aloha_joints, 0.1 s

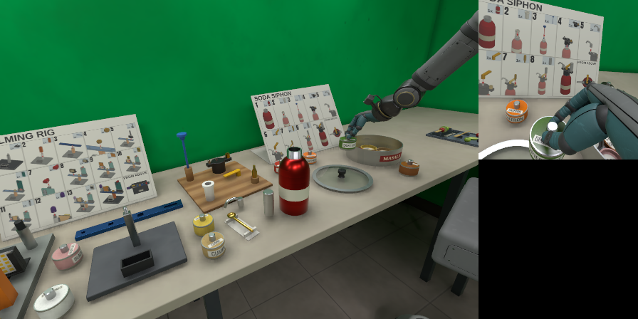R joints 33 9 14 131 -28 -9 69, 497 -103 138, 41 37 -84, 67 -74 0, 4, tips 13 26 104, 13 48 105, 5 38 53. Torso joints 510. Base. Camera 140 670 415, 72 -57 -40, -64 -76 -8
[0.583, 0.160, 0.247, 2.289, -0.496, -0.151, 1.200, 0.05, 0.013, 0.026, 0.104, 0.013, 0.048, 0.105, 0.005, 0.038, 0.053, 0.510, 0.000, 0.000, 0.000]

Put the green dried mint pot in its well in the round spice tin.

[0.710, 0.140, 0.219, 2.306, -0.565, -0.154, 1.259, 0.00, 0.014, 0.036, 0.101, 0.015, 0.037, 0.101, 0.005, 0.038, 0.053, 0.510, 0.000, 0.000, 0.000]
